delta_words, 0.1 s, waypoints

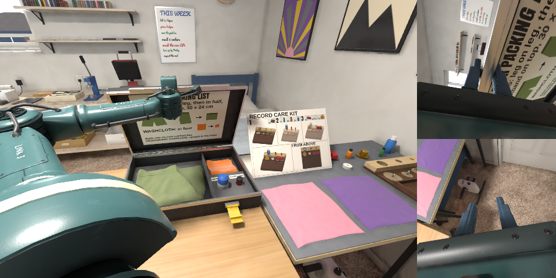R 473 267 -11, 50 75 44, 64 2 -77, 36. L -141 149 675, -18 1 98, 0 100 -1, 22. Base. Head 50 28. Camera 1338, 0 47 88, 100 0 0

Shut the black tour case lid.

R right 0 tipnear 1 tipleft 1 L left 1 up 3 near 1 tipright 1 close 5 B500500499 E500500
